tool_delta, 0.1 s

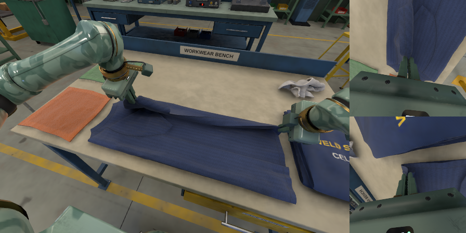R 369 386 285, 13 88 45, -26 47 -85, 4. L -146 323 365, 6 97 23, -29 24 -93, 4. Base. Head 19 49. Camera 1269, 0 75 66, 100 0 0

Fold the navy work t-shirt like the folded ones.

R500508501503499500496 L501521510500500500501 B500500500
